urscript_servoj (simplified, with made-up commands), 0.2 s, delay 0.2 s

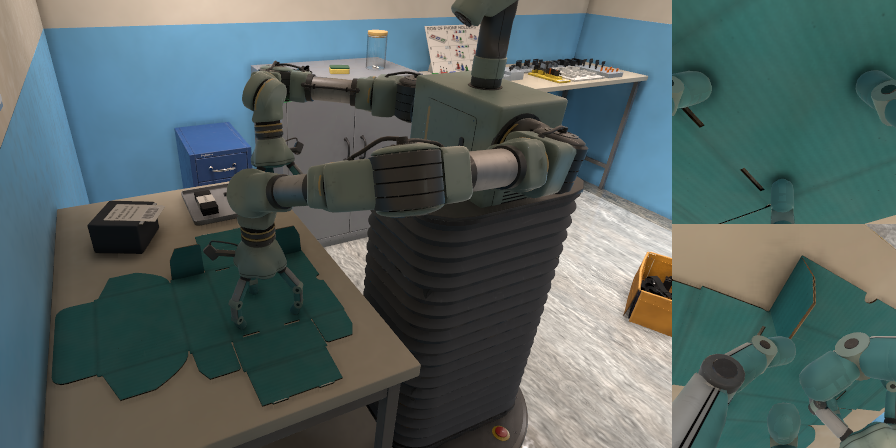R joints 91 44 -81 116 -112 100 132, 438 -129 115, 0 27 -96, 0 96 27, 9, tips 0 0 146, 16 9 108, -16 9 109. L joints 101 16 -116 84 -100 81 -49, 540 70 17, 0 0 -100, 1 -100 0, 100, tips 0 57 147, 50 -29 146, -51 -31 146. Torso joints 270. Base. Camera 726 757 602, -38 -78 -50, -91 42 3
right: servoj([1.5805, 0.7612, -1.4152, 2.0278, -1.9496, 1.7393, 2.3061])
right: rq_move(238)
right: set_thumb([0.000, 0.000, 0.146])
right: set_index([0.016, 0.009, 0.108])
right: set_middle([-0.016, 0.009, 0.109])
left: servoj([1.7611, 0.2767, -2.0269, 1.4718, -1.7419, 1.4172, -0.8539])
left: rq_move(75)
left: set_thumb([0.000, 0.057, 0.147])
left: set_index([0.050, -0.029, 0.146])
left: set_middle([-0.051, -0.031, 0.146])
set_torso([0.270])
set_base([0.000, 0.000, 0.0000])

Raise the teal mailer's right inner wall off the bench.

right: servoj([1.6502, 0.8519, -1.5159, 1.7651, -1.9438, 1.8215, 1.9157])
right: set_index([0.016, 0.010, 0.109])
right: set_middle([-0.016, 0.010, 0.109])
left: servoj([1.7443, 0.2788, -2.0302, 1.4739, -1.7498, 1.4004, -0.8431])
left: rq_move(74)
left: set_thumb([0.000, 0.058, 0.147])
left: set_middle([-0.050, -0.029, 0.147])
set_base([0.000, 0.000, 0.0001])
